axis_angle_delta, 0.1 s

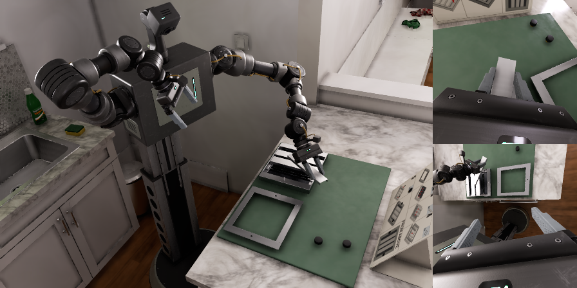R 312 -84 511, 22 38 -90, 53 -82 -22, 110. L 546 337 102, 70 -17 -69, -23 -97 0, 39. Base. Camera 1255 -687 1184, -65 48 -59, 65 75 -10

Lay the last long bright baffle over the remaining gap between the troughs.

right position: 0.0 0.0 0.0
left position: -2.5 0.7 -0.1; rotation: 0.00 0.00 1.00 10.5; gripper: 2.9
